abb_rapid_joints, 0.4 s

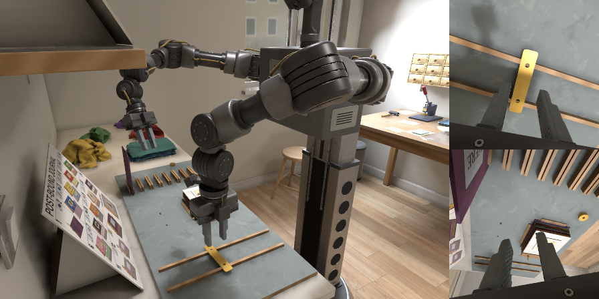R joints 102 33 -110 82 -60 34 25, 582 -196 1011, -12 44 -89, -87 -48 -12, 31. L joints 102 27 -126 97 -58 7 -105, 536 242 898, -1 -1 -100, -99 -11 1, 34. Torso joints 762. Base. Camera 790 785 1371, -43 -83 -36, -88 47 -1
T_ROB_R: MoveAbsJ [102.3,32.6,-110.2,81.6,-60.4,34.3,25.1], vmax, fine, tool0;
T_ROB_R: g_MoveTo 30.8;
T_ROB_L: MoveAbsJ [101.7,26.9,-125.9,97.1,-58.3,7.2,-105.0], vmax, fine, tool0;
T_ROB_L: g_MoveTo 33.8;
Set_torso [762.4];
Set_base [0.0,0.0,0.0];

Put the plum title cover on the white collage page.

T_ROB_R: MoveAbsJ [100.5,34.9,-113.0,60.3,-62.9,47.9,23.5], vmax, fine, tool0;
T_ROB_L: MoveAbsJ [101.3,26.8,-126.1,96.8,-58.0,7.1,-106.2], vmax, fine, tool0;
Set_base [0.0,-0.1,0.0];
